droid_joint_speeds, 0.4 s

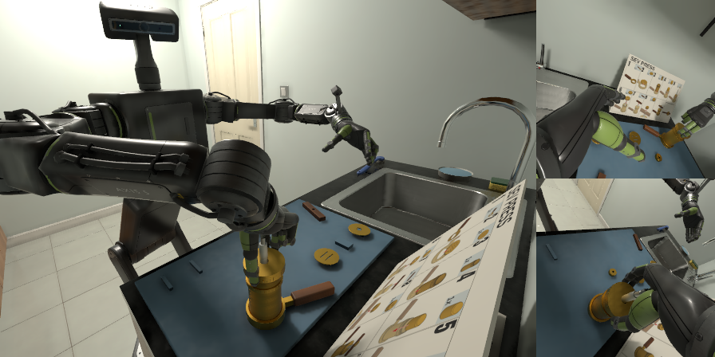R joints 94 37 -97 58 133 -83 -85, 552 -207 133, 0 1 -100, -22 97 1, 64, tips 15 7 124, 24 85 125, 6 86 125, -10 43 56, -22 42 51. L joints 78 58 -76 87 -50 35 -157, 583 169 235, -7 -90 -43, -100 7 0, 96, tips 15 12 123, 21 -106 124, 4 -106 125, -13 -107 122, -28 -104 102. Torso joints 475. Base. Camera 743 -488 420, -49 79 -37, 85 52 -3

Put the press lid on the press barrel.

[-0.04, 0.00, 0.01, 0.00, -0.01, 0.03, -0.02, 0.49, 0.000, 0.000, 0.000, 0.000, 0.000, 0.000, 0.000, 0.000, 0.000, 0.000, 0.000, 0.000, 0.000, 0.000, 0.000, 0.00, -0.01, 0.00, -0.01, 0.00, 0.00, 0.00, 0.00, 0.000, 0.000, 0.000, 0.000, 0.000, 0.000, 0.000, 0.000, 0.000, 0.000, 0.000, 0.000, 0.000, 0.000, 0.000, 0.000, 0.000, 0.000, 0.000]
